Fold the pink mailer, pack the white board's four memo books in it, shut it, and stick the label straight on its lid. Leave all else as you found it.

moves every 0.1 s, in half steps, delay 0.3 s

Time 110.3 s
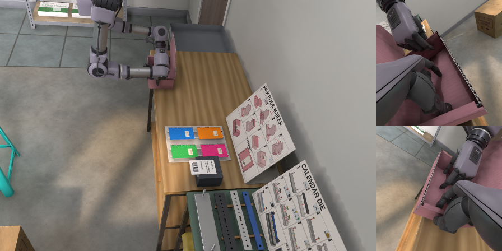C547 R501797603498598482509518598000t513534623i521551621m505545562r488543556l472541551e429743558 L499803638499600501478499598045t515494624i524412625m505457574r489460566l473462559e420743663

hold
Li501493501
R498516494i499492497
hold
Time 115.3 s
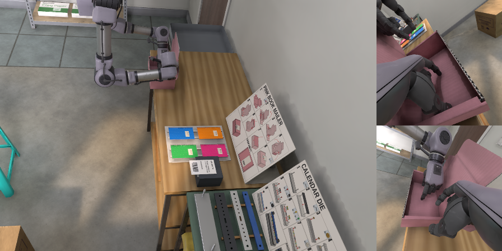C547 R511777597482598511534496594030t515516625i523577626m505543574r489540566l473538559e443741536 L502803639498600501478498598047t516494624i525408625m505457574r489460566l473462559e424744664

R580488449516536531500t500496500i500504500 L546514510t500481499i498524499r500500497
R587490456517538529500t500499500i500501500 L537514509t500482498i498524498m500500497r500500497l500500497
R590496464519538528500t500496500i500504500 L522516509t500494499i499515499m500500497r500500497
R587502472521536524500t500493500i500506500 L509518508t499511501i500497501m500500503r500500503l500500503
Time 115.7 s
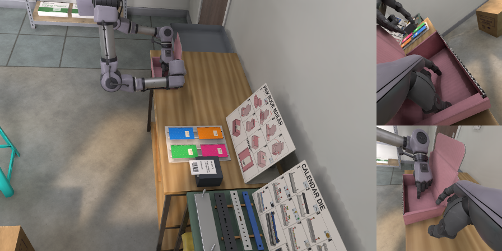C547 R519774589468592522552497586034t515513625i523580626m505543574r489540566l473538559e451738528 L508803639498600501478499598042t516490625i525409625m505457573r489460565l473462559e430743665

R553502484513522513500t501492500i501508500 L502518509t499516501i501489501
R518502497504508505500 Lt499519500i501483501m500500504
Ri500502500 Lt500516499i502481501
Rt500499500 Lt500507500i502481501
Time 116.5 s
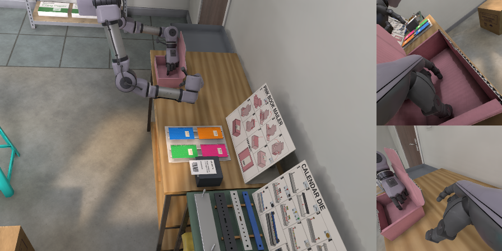C547 R540772581459577548576500565049t515503625i524590626m505543574r489540566l473538559e466734526 L514803641498600502478498597044t515497624i523421625m505457574r489460566l473462560e436743666

Li502476499
Li502477498
Li502480497
hold
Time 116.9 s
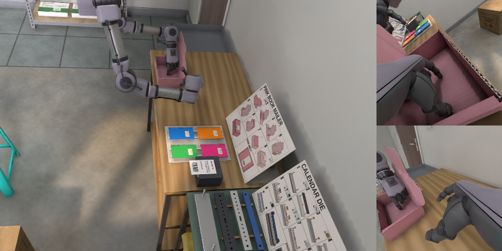C547 R541773581459577548576500565049t515503625i524590626m505543574r489540566l473538559e466734526 L515803641499600502478498597043t515495624i524416626m505457574r489460566l473462560e436743666

R514504502506510505500 Li501488497
R544512512518526514500 Li501494498
R559518521525534516500 Li500501499
R555516526524534515500 Lt501497501i500505501
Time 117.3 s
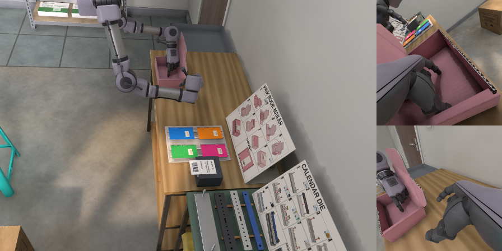C547 R541773581459577549576500565049t515503625i524590626m505543574r489540566l473538559e466734527 L515804641499600501477498597051t515495624i525401625m505457574r489460566l473462560e436743666

R541514527520530513500 Li499508502
R525510529515522506500 Li499511502
R508508537510512503500 Lt501496500i499514502
R494504548 Lt501495500i498516502
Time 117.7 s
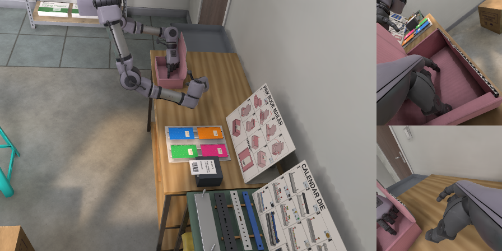C547 R553775587465562570589500545049t515503625i524590626m505543574r489540566l473538559e471735534 L515804640499600503477497597055t514497624i526398623m505457574r489460566l473462560e436743665

R483502553500502500500 Li498518502
R478502547 Lt501494500i498520502
R473502533 Li498523502
R469500516 Lt501494500i497524502
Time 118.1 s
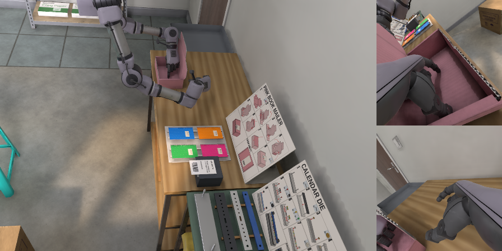C547 R554776596469557576592500538049t515503625i524590626m505543574r489540566l473538559e469737540 L515804640499600502477498597054t515497624i525400624m505457574r489460566l473462560e436743665

R465500504 Lt501495500i497525501
R461502502 Li498525500
R462502509t500499500i500499500 Li498522499
R465502517t500504500i500494500m500500499r500500499l500500499 Lt500503500
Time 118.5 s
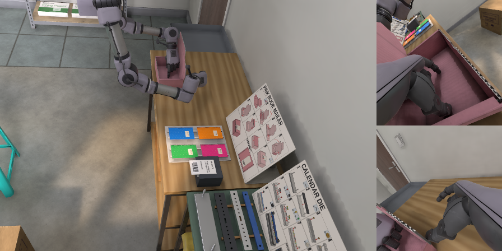C547 R549776601469557576593500538048t515504625i524590626m505543574r489540566l473538559e463740541 L515803639499600501477499597046t515493624i525406625m505457574r489460566l473462560e436743665

R468502524t501508500i499490500m500500497r500500497l500500497
R473502528t501512500i499487500m500500497 Lt499504500i499506501
R479502529t500494500i500504500m500500502r500500502l500500502 Li500504501
R487500525t500488500r500500503 Lt500501500i500501501
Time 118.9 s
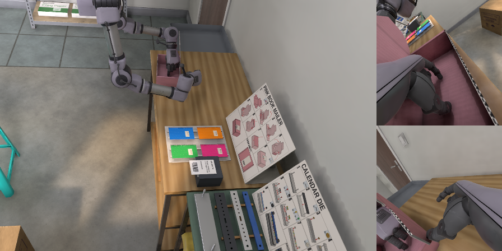C547 R541776604469558576593500538041t515508625i524586626m505543573r489540565l473538559e456741542 L515803639499600501477499597037t516492624i523423625m505457574r489460566l473462560e436743665

R490502523t501488499i501504499 Li500499501
R490504523t501491499i500499500 Li500494502
R490502520t502499500i500498500 Li501491502
R491502517t501501500i500498500 Li501488502
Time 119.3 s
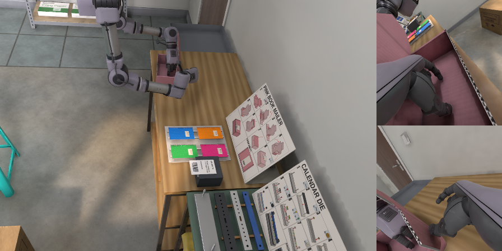C547 R538776609469557576593500538039t514511625i524586626m505543574r489540566l473538559e454742545 L515803640499600501477499597038t515495624i523426625m505457574r489460566l473462560e435743666

R489504516t502509500i499490499m500500498r500500499l500500499 Li501486502
R491504514t502519497i498479497m500500497r500500497l500500497 Li502483501l500501500
R495502514t502521496i498477496m500500497 Li502481501
R500500507t500492501i500503501m500500502r500500501l500500501 Li502481500
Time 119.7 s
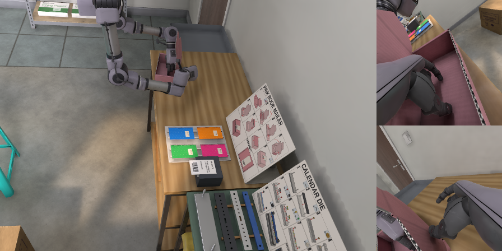C547 R537776612469557576592500538032t514516624i524583626m505543574r489540566l473538560e453742547 L515803640499600502477498597039t515495624i523425625m505457574r489460566l473462560e435743666

R501500504t499487503i501509503 Li502480499
R501500502 Li502479499
R500500500t500497501i500499500 Li502477498l500499500
R497502500 Li502476498
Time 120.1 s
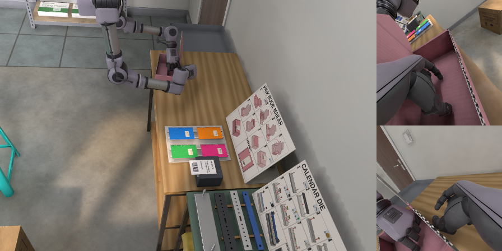C547 R537776615469557576593500538014t516527623i522569625m505543573r489540565l473538558e453743549 L515803641499600502477498597040t515495624i523421626m505457574r489460566l473463560e436743666

R497502500t500503500i499496500 Li503475498
Rt501507499i500495499m500500499 Li503475497
Rt501514497i499488497m500500497r500500497l500500498 Li502479497
R498500497t500499500i500499500m500501500r500500501l500499500
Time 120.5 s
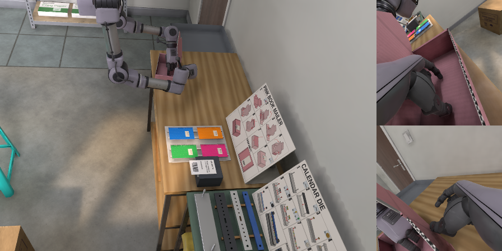C547 R537776616469557576593500538020t515522624i523571626m505543574r489540566l473538559e454743550 L515803641499600502478498597043t515495624i524416626m505457574r489460566l473462560e436743666

Rt499498501i500501501m500500501r500500501l500500501 Li501493498
R496500498t500499501i500501501m500500501r500500501l500500501 Li500503501
Rt501510498i499490497m500500498r500501498l500501498 Lt500497501i499507502
R492502496t502522493i498479492m500500497r500500497 Li499511503
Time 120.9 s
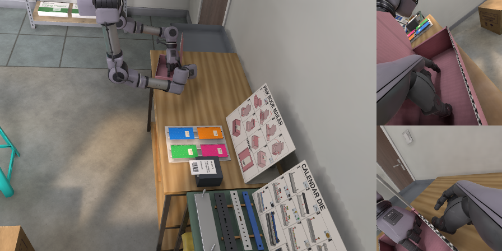C547 R537776616469557576593500538009t515530623i522564625m505544573r489540565l473537559e453743550 L515804641499600503477497597056t515497624i526395623m505457574r489460566l473462560e436743665

R492500496t502520493i499481493m500500497r500500497l500500497 Li499514502
R490502497t502520492i498483492m500500497r500500497l500500498 Lt500496500i498517502
R493502498t500490504i501510505m500500503r500500503l500499503 Lt501494500i498519502
R494502499t500492504i501508505 Li498522502
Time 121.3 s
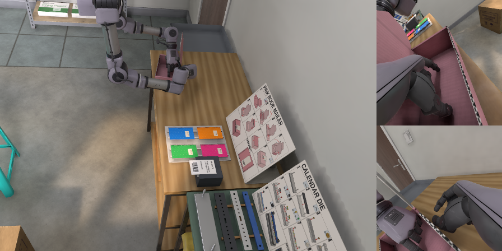C547 R536776616469557576593500538000t516542621i521552621m505544571r489540564l473538557e452743549 L515804640499600503477497597056t515497625i526396623m505457574r489460566l473462560e436743665

R496500501t500491503i501509504 Lt502493500i498523502
R496500501t500504499i499496499m500500501r500501500l500501500 Lt501493500i497525502
Rt501511497i499489496m500500497r500500497l500500497 Li498525501
R496502501t501513496i499487495r500500497 Li498526501
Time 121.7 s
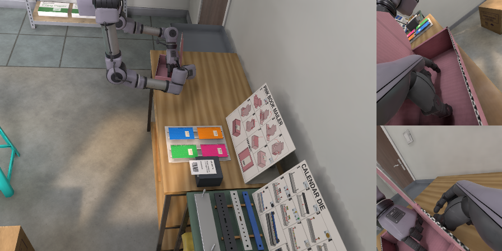C547 R535776615469557576593500538000t515537623i521557625m505543573r489540565l473537559e452743549 L515804640499600502477498597054t514497624i525400624m505457574r489460566l473462560e436743665

Rt500494502i501504502m500500501r500499501l500500501 Li498525500
R498500501r500500503 Li498524499
Rt500490502i501508502 Lt500503500i498521499
R500500500r500500501
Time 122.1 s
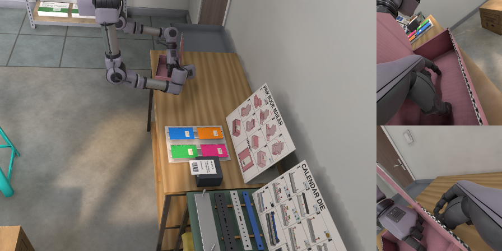C547 R535776615469557576593500538000t515543622i521552623m505544571r489540563l473537557e451743549 L515803639499600501477499597043t515491624i524410625m505457574r489460566l473462560e436743665

Ri500502500 Lt500504500i499513500
R499502498t500494500i500504500 Li499508500
R498502497t500496500i500502500 Li500504500
R498502497t500492500i500505500 Li500500501
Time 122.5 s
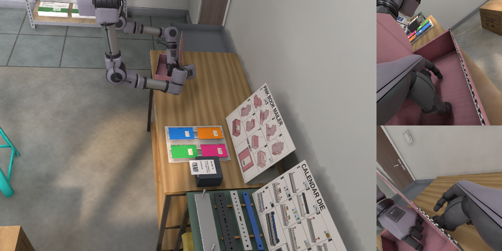C547 R535776615469557576593500538004t515533624i522560626m505544574r489540566l473538559e452743549 L515803639499600501477499597038t515493624i523423625m505457574r489460566l473462560e436743665

R497500492t500495500i500502500 Li500498501
R496498488t500492500i500504500 Li500496501
R497498482t500494501i500502500 Li501494501
R496496478t500491501i501505500 Li501492501
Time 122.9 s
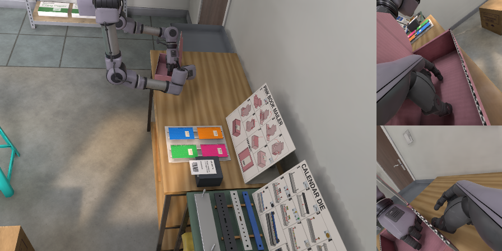C547 R536776614469557576593500538009t515530624i522563626m505544574r489540566l473538559e452743548 L515803640499600501477499597039t515495624i523425625m505457574r489460566l473462560e436743665

R495494471i500503500 Li501491501
R494494466t500489500i501505500 Li501489501
R495496474t500486500i501507500 Li501488501
R496498485t499482499i501509500 Li501486501
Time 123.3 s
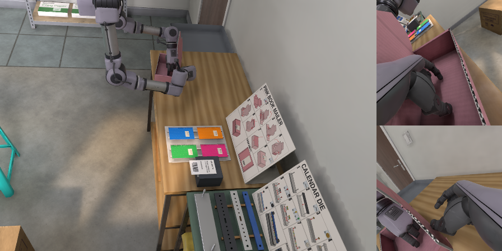C547 R536775611469557576593500538015t515525624i522568626m505544574r489540566l473538559e451742545 L515803640499600502477498597040t515495624i523422625m505457574r489460566l473462560e436743666

R496500495t499484499 Li502485500
Rt499486500 Li502483500
Li502482500
Li502481499l500501500
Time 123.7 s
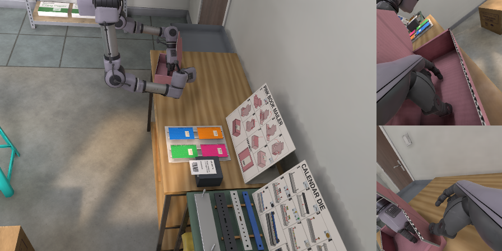C547 R535774606469557576593500538029t515516624i523576626m505544574r489540566l473538559e451741540 L515803641499600502477498597041t515495624i523421626m505457574r489460566l473462560e435743666

Li502480499
Rt500491500 Li502479498
Li502478498
Li502477498
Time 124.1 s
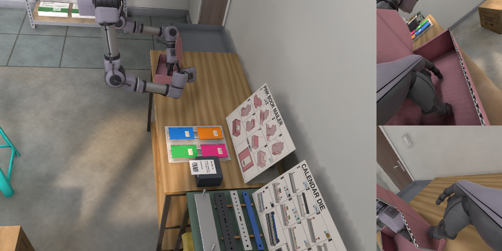C547 R536774606469557576593500538035t515512624i523579626m505544574r489540566l473538559e451741540 L515803641500600502478498597042t515495624i524419626m505457574r489460566l473463560e435743666

R505504494t500489500i500503500 L492522493504498502500i502476498
R523506485 Li503475497l500499500
R541508478t500490499i500504500 L494522495502498503500i502477497
R547506476t500493499i500503500 L494520495501500502500
R550506477i500505500 L492518496i500499500
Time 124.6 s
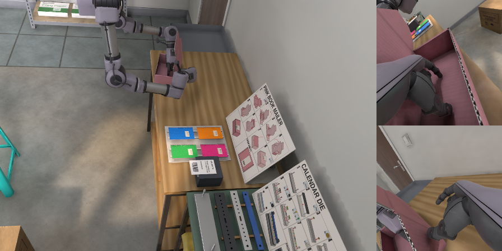C547 R538774605469557576592500538043t515505624i524581626m505544574r489540566l473538559e454741540 L515803641500600501477499597047t515495624i524410626m505457574r489460566l473463560e435743666

R548506481500502500500t500504501 L493516500499500498500t500496501i499515503
R547506482t500504501i500505500 Li498518502
R547506479 L492516503496500501500t500494501i498519502
R538504484 Lt500493501i498519501
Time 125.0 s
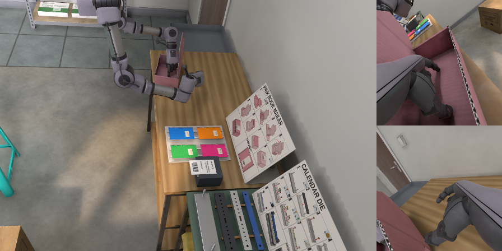C547 R549775600469557576593500538051t515499624i524586626m505544574r489540566l473538559e464739540 L515804640500600502477498597057t515498624i526397624m505457574r489460566l473462560e435743666

R520502493 Lt500492501i498517501
L491518504500500500500i499516500
Lt500491500i499514500
Lt500490500i499514500
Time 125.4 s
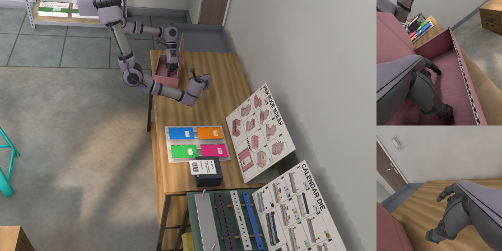C547 R557776596469557576593500537049t515502625i524589626m505544574r489540566l473538559e473736541 L515804640500600500477500597051t515499624i525409625m505457574r489460566l473462560e435743666

Lt500489500
hold
R497502502 Lt500488500
Lt501487500
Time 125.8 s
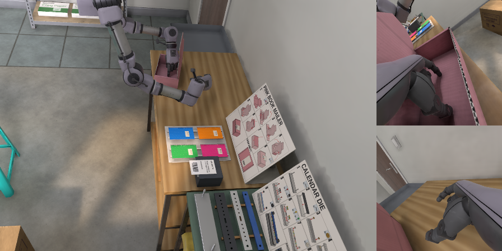C547 R557776597469557576593500537049t515502625i524589626m505544574r489540566l473538559e472737541 L515803640500600500477500597048t515498624i524413625m505457574r489460566l473462560e435743666

hold
Lt501488500
Lt501489501
Lt501489501i499509501
L493520500503498500500
L492520499501494502500
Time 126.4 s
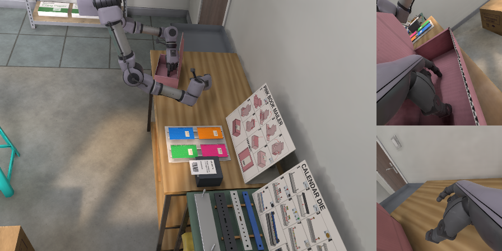C547 R557776597469557576593500537049t515502625i524589626m505544574r489540566l473538559e472737541 L515803640500600500477500597043t515494624i524415625m505457574r489460566l473462560e435743666

L492520496501490502500t501492500i499507500
L492520493503486500500i499505500
L493520490502480499500t504493500i500504500
L493520490502476499500t504494500i500501500
L494520489503478500500t505495500i500498500
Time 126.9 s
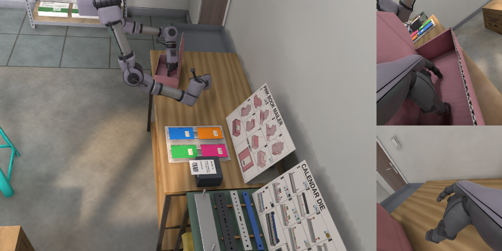C547 R557776597469557576593500537049t515502625i524589626m505544574r489540566l473538559e472737541 L515803640499600499472500596040t513492625i524418626m505457574r489460566l473462560e434743665

L493520488501480502500t506496501i501495501
L493520490500484500500i501491501
L494520492500490500500t506497500i501488501
L491520492501494502500i501485501
